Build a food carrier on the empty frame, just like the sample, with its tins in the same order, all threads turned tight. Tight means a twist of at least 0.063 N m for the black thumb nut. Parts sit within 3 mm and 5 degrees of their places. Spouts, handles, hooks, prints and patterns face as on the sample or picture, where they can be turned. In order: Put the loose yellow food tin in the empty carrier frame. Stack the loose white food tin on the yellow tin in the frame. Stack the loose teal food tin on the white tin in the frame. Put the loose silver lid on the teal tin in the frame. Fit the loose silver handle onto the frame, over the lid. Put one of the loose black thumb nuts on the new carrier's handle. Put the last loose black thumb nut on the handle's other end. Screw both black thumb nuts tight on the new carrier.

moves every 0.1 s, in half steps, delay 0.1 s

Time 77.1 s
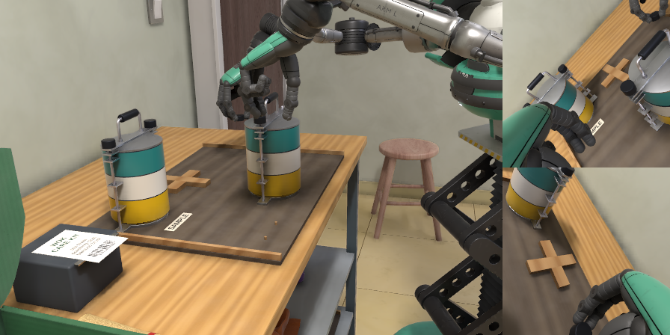C519 R494569548499600501404499472016t515530625i524559625m507562625r490542557l478541551e571537621 L508548458500600499581500442040t515481624i524426625m507426625r490460566l478461559e594529401

R561446428499508498500
R561448428499508498500
R559448428502508499500
R557448429502508499500
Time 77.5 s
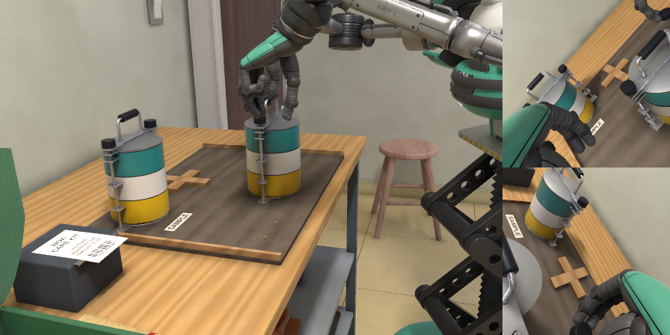C519 R507558533499600500402499478016t516530625i524559625m506562625r490542556l478541551e566532616 L508548458500600499581500442040t515481624i524426625m507426625r490460566l478461559e594529401

R553456436499506498500
R536482457499504498500e484484471
R519508478500504500500
R506514492
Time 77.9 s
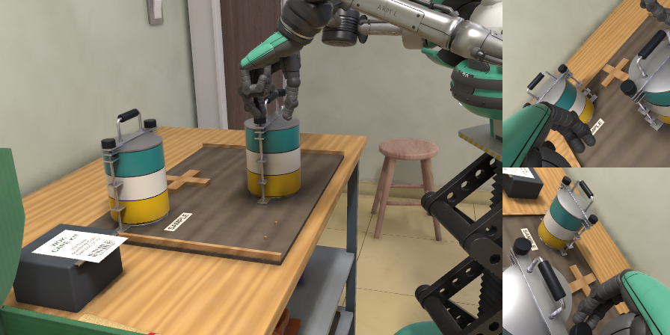C519 R516552522499600501402499483016t516530625i524559625m506562625r490542556l478541551e561528607 L508548458500600499581500442040t515481624i524426625m507426625r490460566l478461559e594529401

hold
hold
hold
R501508502499500498500
R501516504
